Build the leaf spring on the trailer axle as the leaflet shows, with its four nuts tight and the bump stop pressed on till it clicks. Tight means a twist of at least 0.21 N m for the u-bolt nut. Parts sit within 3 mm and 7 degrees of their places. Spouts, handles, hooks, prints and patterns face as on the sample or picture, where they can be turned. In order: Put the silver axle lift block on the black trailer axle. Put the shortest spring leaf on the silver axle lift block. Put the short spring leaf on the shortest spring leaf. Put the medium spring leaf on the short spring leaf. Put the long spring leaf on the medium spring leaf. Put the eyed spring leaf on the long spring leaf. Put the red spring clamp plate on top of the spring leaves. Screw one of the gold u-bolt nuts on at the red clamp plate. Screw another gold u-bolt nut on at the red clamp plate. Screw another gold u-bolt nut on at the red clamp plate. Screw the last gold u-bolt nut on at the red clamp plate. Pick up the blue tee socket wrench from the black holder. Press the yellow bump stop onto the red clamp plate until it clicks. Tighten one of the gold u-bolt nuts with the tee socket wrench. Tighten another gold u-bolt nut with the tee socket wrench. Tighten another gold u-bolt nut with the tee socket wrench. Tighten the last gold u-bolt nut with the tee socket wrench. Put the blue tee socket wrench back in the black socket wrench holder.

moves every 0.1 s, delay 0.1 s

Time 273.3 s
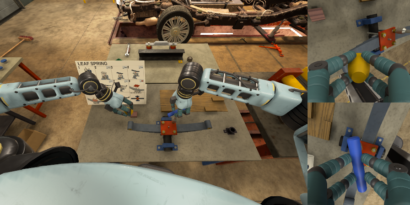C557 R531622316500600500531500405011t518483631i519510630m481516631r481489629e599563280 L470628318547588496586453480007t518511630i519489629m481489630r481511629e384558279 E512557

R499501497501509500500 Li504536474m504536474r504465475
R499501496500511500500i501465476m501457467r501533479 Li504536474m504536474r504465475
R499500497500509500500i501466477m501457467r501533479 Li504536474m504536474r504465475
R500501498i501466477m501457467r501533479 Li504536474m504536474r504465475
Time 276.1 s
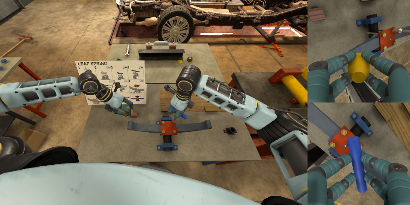C557 R531625316500600500575500566011t518483631i519510630m481516631r481489629e594581276 L470628318547588496586453480007t518511630i519489629m481489630r481511629e384558279 E512557

R502499499501573500500i502466477m501457465r502532479 Li503536473m504536474r504465475
R501497498501561500500i502466477m501457465r502532479 Li503536474m504536474r504465475
R501492498501536500500i502466477m502457465r502532479 Li503536474m504536474r504465475
R500490498501503500500i502466477m502457465r502532479 Li503536474m504536474r504465475
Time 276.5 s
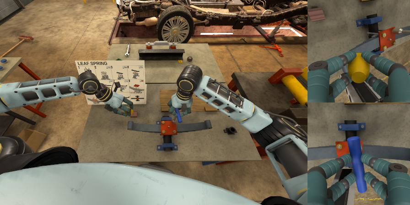C557 R531625316500600500600500494011t518483631i519510630m481516631r481489629e593586274 L470628318547588496586453480007t518511630i519489629m481489630r481511629e384558279 E512557

R501492499501470500500i502466477m502457465r502532479e504488505 Li503536474m504536474r504465475
R501496499500447500500i502466478m502457466r502532479e506484506 Li503536474m503536474r504465475
R501498499500435500500i502466478m502457466r502532479e507483506 Li503536473m503536474r504465475
R501498499500430500500i502466477m502457465r502532479 Li503536473m503536474r504465475
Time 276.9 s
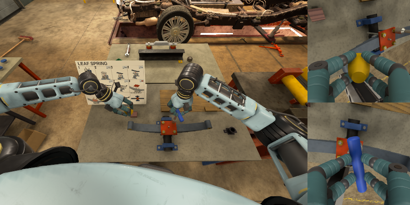C557 R531623316500600500596500527011t518483631i519510630m481516631r481489629e594584275 L471628318547588496586453480007t518511630i519489629m481489630r481511629e384558279 E512557

R501498498500429500500i502466477m502457465r502532479 Li503536474m503536474r504465475
R501498498500429500500i502466477m502457465r502532479 Li503536474m503536474r504465475
R501498498500429500500i502466477m502457465r502532479 Li503536474m503536474r503465475
R501499498500429500500i502466477m502457465r502532479 Li503536474m503536474r503465475
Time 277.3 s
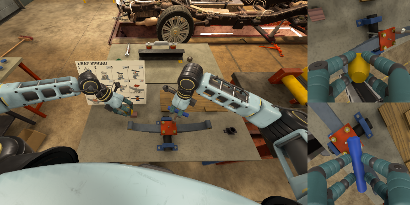C557 R531623316500600500545500589011t518483631i519510630m481516631r481489629e596579276 L470628318547588496586453480007t518511630i519489629m481489630r481511629e384558279 E512557

R501499499500429500500i502466477m502457465r502532479e504486504 Li503536474m503536474r503465475
R501499499500429500500i502466477m502457465r502532479 Li503536473m503536474r503465475
R501499499500429499500i502466478m502457465r502532479 Li503536473m503536474r503465475
R501498498500429499500i502466478m502457465r502532479 Li503536474m503536474r503465475
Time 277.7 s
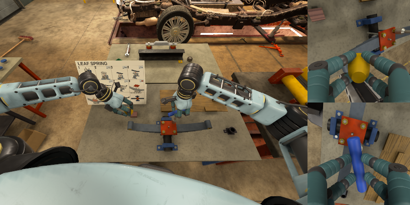C557 R531623316500600501465499594011t518483631i519510630m481516631r481489629e597575277 L470628318547588496586453480007t518511630i519489629m481489630r481511629e384558279 E512557

R501498498499429499500i502466478m502457465r502532479 Li503536474m503536474r503465475
R501498498499429500500i502466477m502457465r502532479 Li503536474m503536474r503465475
R500499499499429500500i502466478m502457465r502532479e501487504 Li503536474m503536474r503465475
R501499499500429500500i502466478m502457465r502532479 Li503536474m503536474r503465475
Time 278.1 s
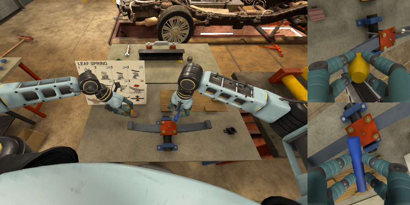C557 R531623316500600500407500538011t518483631i519510630m481516631r481489629e598572278 L470628318547588496586453480007t518511630i519489629m481489630r481511629e384558279 E512557

R501499499500429500500i502466478m502457465r502532480 Li503536474m503536474r503465476
R501499498500429500500i502466478m502457465r502532480 Li503536474m503536474r503465476
R501498498500429500500i502466478m502457465r502532479 Li503536474m503536474r503465475
R501499498500429499500i502466478m502457465r502532479 Li503536474m503536474r503465475
